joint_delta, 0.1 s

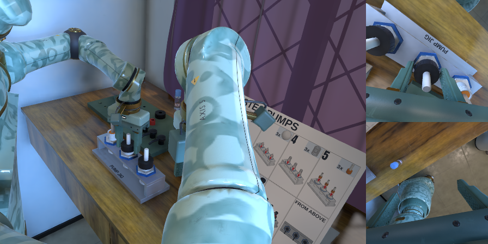R joints 125 53 -82 116 -117 134 -163, 441 -234 283, 0 0 -100, 0 -100 0, 110. L joints 104 49 -93 124 121 -105 -31, 440 186 93, -2 -1 -100, -65 76 0, 50. Torso joints 199. Base. Camera 259 -546 614, 37 78 -50, 92 -39 8

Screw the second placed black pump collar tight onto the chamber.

L537497458501494534777500 B500500500
